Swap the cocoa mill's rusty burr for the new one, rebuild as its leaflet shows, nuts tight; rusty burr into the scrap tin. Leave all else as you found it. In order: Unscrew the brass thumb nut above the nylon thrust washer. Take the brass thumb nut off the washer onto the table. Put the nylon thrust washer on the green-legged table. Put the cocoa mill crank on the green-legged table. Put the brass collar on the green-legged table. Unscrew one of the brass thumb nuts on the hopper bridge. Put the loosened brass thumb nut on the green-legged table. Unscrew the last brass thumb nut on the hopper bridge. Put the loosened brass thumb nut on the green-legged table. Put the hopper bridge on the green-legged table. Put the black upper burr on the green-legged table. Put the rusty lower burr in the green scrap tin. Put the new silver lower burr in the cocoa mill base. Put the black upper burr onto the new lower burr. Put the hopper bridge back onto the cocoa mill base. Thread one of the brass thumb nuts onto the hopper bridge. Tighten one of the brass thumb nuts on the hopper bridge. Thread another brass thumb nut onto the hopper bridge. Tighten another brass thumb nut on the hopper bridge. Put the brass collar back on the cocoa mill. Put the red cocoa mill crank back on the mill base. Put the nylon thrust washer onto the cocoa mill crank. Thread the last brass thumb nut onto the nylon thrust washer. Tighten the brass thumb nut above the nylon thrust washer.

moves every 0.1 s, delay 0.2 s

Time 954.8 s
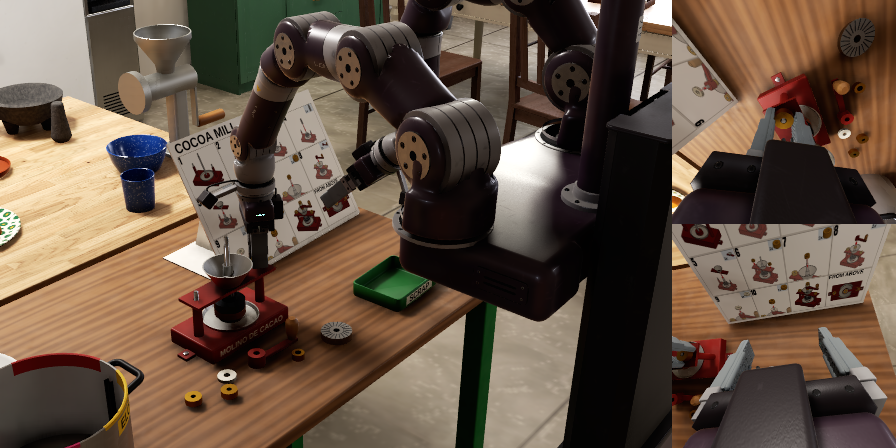C527 R502688651442571541558500581094e542579622 L464704609500600500534500406027e491593573

L501499499500445500500
L501499499500446500500
L501499499500446500500
L501499499500446500500
L501499499500446500500
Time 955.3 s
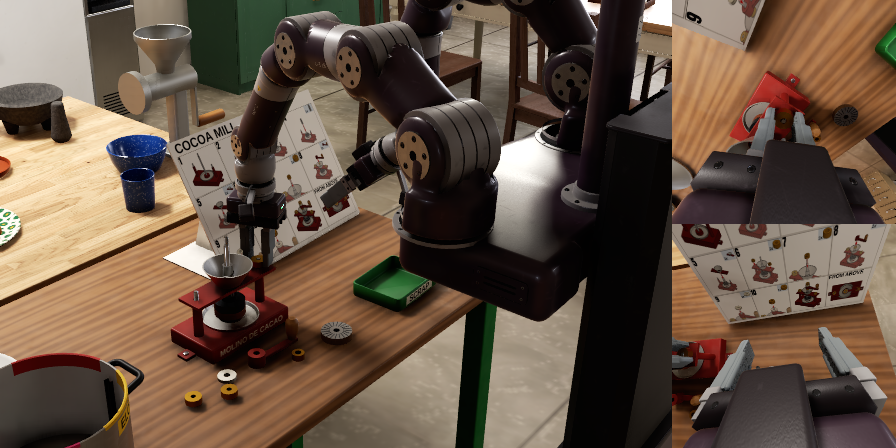C527 R502688651442571541558500581094e542579622 L464704609500600500599500483027e491593573

L501499499500446500500
L501499499500446500500
L501499499500446500500
L501499499500445500500
L501499499500446500500
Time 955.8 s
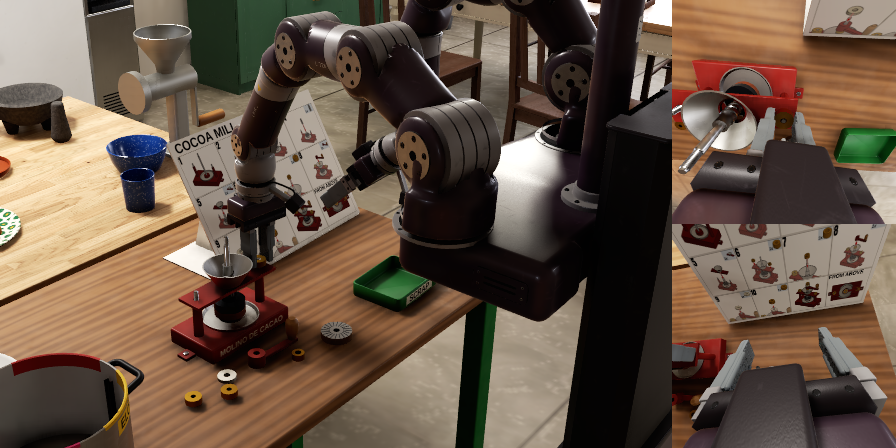C527 R502688651442571541558500581094e542579622 L464704609500600500564501577027e491593573

L501499499500446500500
L501499499500446500500
L501499499500446500500
L501499499500445500500
L501499499500445500500
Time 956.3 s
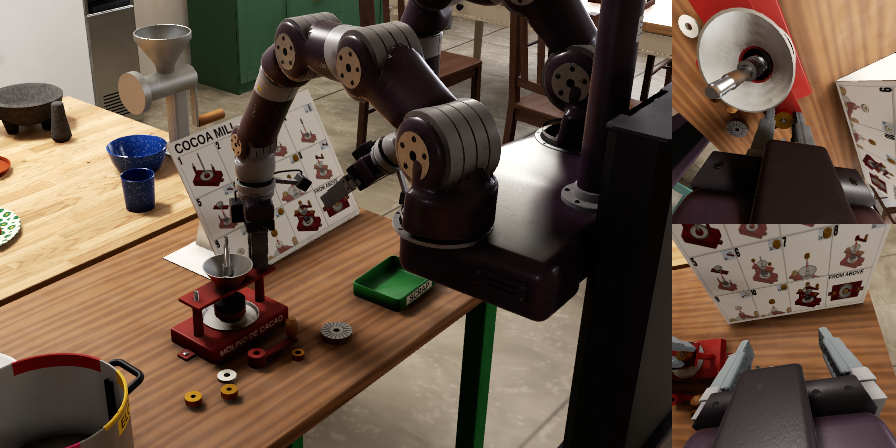C527 R502688651442571541558500581094e542579622 L464704609500600499466501594027e491593573

L501499499500446500500
L501499499500446500500
L501499499500446500500
L501499499500446500500
L501499499500449500500
